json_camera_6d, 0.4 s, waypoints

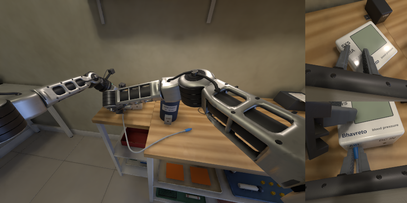R -158 34 582, -3 20 98, 100 -5 4, 11. L -170 -44 626, 52 25 82, 71 41 -58, 29. Base. Head -12 35. Camera 400, 0 -82 -58
{"right": {"position": [-0.158, 0.034, 0.582], "rotation": [-0.054, -0.979, 0.195, 0.998, -0.047, 0.039], "gripper": 0.011}, "left": {"position": [-0.170, -0.044, 0.626], "rotation": [0.481, -0.876, -0.036, 0.706, 0.411, -0.577], "gripper": 0.029}, "base": [0.000, 0.000, 0.000], "head": [-0.202, 0.619]}

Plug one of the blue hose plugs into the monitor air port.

{"right": {"position": [-0.158, 0.035, 0.584], "rotation": [-0.052, -0.982, 0.179, 0.998, -0.045, 0.042], "gripper": 0.000}, "left": {"position": [-0.171, -0.029, 0.645], "rotation": [0.506, -0.863, -0.001, 0.702, 0.412, -0.581], "gripper": 0.029}, "base": [0.000, 0.000, 0.000], "head": [-0.203, 0.618]}
